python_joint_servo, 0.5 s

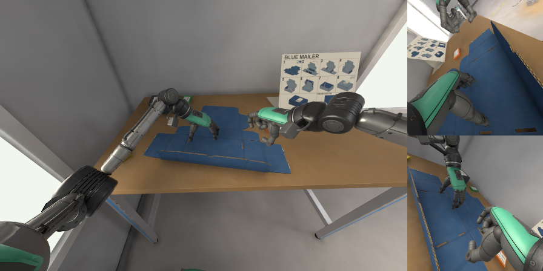R joints 89 60 -79 118 65 -45 28, 533 -88 117, 21 17 -96, 75 60 27, 28, tips 16 17 107, 16 77 108, 6 44 74, -10 40 66, -21 39 59. L joints 55 25 -29 85 67 -85 -46, 579 107 36, 10 0 -100, -25 97 -3, 90, tips 15 6 125, 21 -99 125, 4 -99 126, -13 -100 122, -28 -98 106. Torso joints 220. Base. Camera 155 16 419, 74 15 -65, 18 -98 -3
right.servo_j([1.557, 1.041, -1.387, 2.066, 1.134, -0.790, 0.488])
right.gripper.move(0.028)
right.move_thumb(0.016, 0.017, 0.107)
right.move_index(0.016, 0.077, 0.108)
right.move_middle(0.006, 0.044, 0.074)
right.move_ring(-0.010, 0.040, 0.066)
right.move_little(-0.021, 0.039, 0.059)
left.servo_j([0.956, 0.442, -0.513, 1.492, 1.176, -1.482, -0.798])
left.gripper.move(0.090)
left.move_thumb(0.015, 0.006, 0.125)
left.move_index(0.021, -0.099, 0.125)
left.move_middle(0.004, -0.099, 0.126)
left.move_ring(-0.013, -0.100, 0.122)
left.move_little(-0.028, -0.098, 0.106)
torso.move(0.220)
base.move(0.000, 0.000, 0.000)

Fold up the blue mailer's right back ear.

right.servo_j([1.557, 1.041, -1.387, 2.066, 1.133, -0.790, 0.489])
right.move_thumb(0.016, 0.017, 0.106)
left.servo_j([0.940, 0.443, -0.516, 1.490, 1.171, -1.464, -0.809])
left.gripper.move(0.089)
left.move_middle(0.004, -0.098, 0.126)
left.move_ring(-0.012, -0.099, 0.122)
left.move_little(-0.028, -0.100, 0.105)
